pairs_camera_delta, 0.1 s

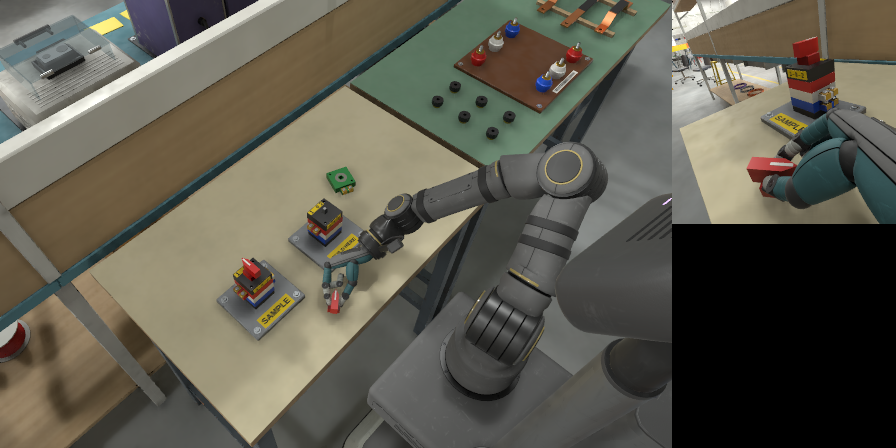R -1 148 1012, -16 99 -2, -98 -16 10, 2, tips 12 30 104, 15 50 106, 6 38 53. Base. Camera 950, 1 -58 -82

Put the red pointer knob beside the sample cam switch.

position x=+0 y=+1 z=+2 rotation rx=+0.3 ry=+0.1 rz=-0.2 grip=-1 thumb thumb_x=+2 thumb_y=+13 thumb_z=-5 index index_x=+1 index_y=-14 index_z=-5 middle middle_x=+0 middle_y=+0 middle_z=+0 | base forward=+0 left=+0 turn_left=+0.0
